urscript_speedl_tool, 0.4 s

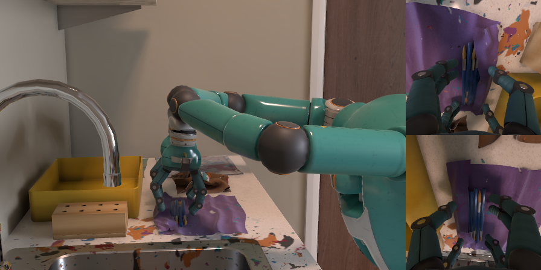R -72 375 1219, -9 100 -1, 99 9 12, 58, tips 0 -39 145, 12 36 146, -12 36 147. L -62 376 1108, -10 99 -2, -99 -10 -10, 54, tips 0 36 146, 12 -35 147, -12 -35 146. Base. Camera 412, 0 18 98, 100 1 0

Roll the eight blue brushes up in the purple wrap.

speedl(in_tool([0.000, -0.001, 0.037, 0.00, 0.00, 0.00]), a=5) # right
rq_move(138) # right
set_thumb([0.000, -0.008, 0.001]) # right
set_index([0.000, 0.010, 0.002]) # right
set_middle([0.000, 0.007, 0.000]) # right
speedl(in_tool([-0.001, 0.002, 0.037, 0.00, 0.00, 0.00]), a=5) # left
rq_move(144) # left
set_thumb([0.000, 0.000, 0.000]) # left
set_index([0.000, 0.000, 0.000]) # left
set_middle([0.000, 0.000, 0.000]) # left
set_base([0.000, 0.000, 0.000])
